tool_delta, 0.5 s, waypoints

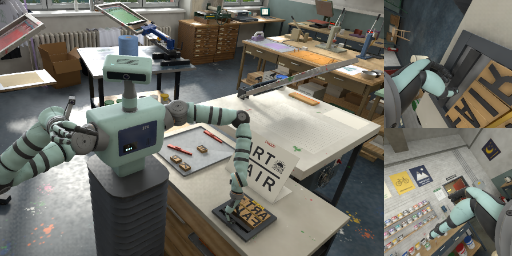R -241 406 638, 93 -3 -38, -36 -35 -86, 81, tips 13 -10 103, 18 89 104, 3 90 105. L 298 1049 1023, 48 88 2, 70 -40 59, 24, tips 13 -21 105, 18 -57 105, 3 -57 105. Base. Camera 1083, 4 49 87, 100 -9 0

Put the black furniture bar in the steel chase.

R500500500 L501516505495500502501t500500500i500500500m500498501 B500500500
